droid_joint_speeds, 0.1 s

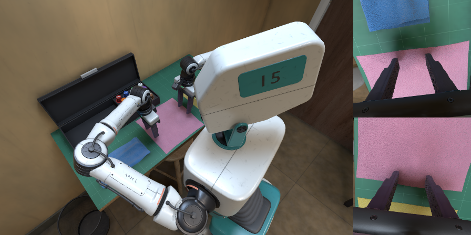R joints 108 58 -99 122 -78 85 -15, 382 -213 821, 2 8 -100, 98 -21 0, 54. L joints 110 14 -104 94 -69 76 -26, 423 -7 820, -2 -8 -100, 98 -21 0, 54. Torso joints 200. Base. Camera -20 366 1646, 38 -48 -79, -80 -60 -2

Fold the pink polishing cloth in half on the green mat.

[-0.16, 0.00, -0.07, 0.01, -0.18, -0.13, 0.00, 0.58, -0.11, -0.02, -0.08, 0.01, -0.10, -0.11, 0.02, 0.58, -0.001, 0.000, 0.000, 0.00]
